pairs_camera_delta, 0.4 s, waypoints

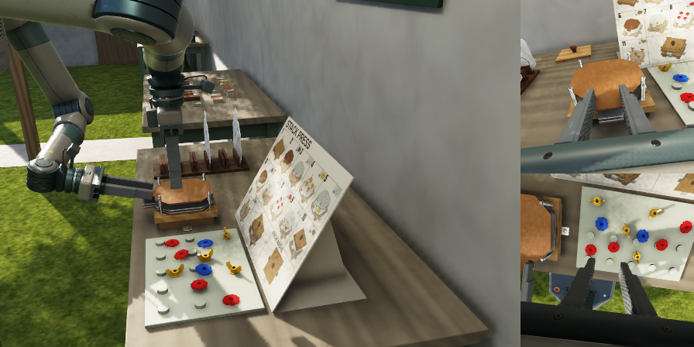R -184 11 1064, 2 93 38, 21 36 -91, 40. L -293 45 1285, 95 15 27, 20 36 -91, 39. Base. Camera 596, -2 -93 -37

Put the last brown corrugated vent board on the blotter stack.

L: position x=+0 y=+13 z=+5 rotation rx=-0.1 ry=+0.0 rz=+0.2 grip=-7 | base forward=+0 left=+0 turn_left=+0.0
